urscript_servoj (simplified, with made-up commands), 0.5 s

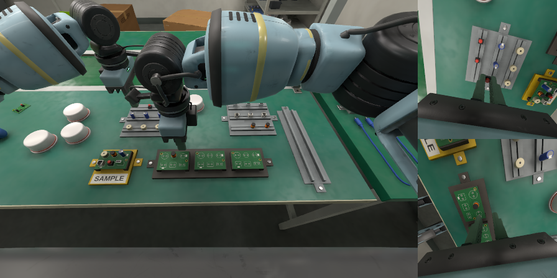R joints 134 2 -95 89 -82 86 -4, 466 70 62, -1 0 -100, 100 1 -1, 23. L joints 124 36 -80 81 87 -98 -45, 614 234 71, 1 0 -100, -100 -1 -1, 11. Torso joints 259. Base. Head 0 54. Camera 231 0 399, 58 0 -81, 0 -100 0
right: servoj([2.3405, 0.0347, -1.6555, 1.5589, -1.4230, 1.4956, -0.0722])
right: rq_move(201)
left: servoj([2.1599, 0.6333, -1.4046, 1.4144, 1.5111, -1.7048, -0.7844])
left: rq_move(229)
set_torso([0.259])
set_base([0.000, 0.000, 0.0000])
set_head([-0.0007, 0.9477])

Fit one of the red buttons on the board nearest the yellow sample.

right: servoj([2.3337, 0.1995, -1.6643, 1.5210, -1.4307, 1.5155, -0.2732])
left: servoj([2.1542, 0.6614, -1.4047, 1.8537, 1.5737, -1.7148, -0.3689])
left: rq_move(236)
set_base([0.000, 0.000, -0.0001])
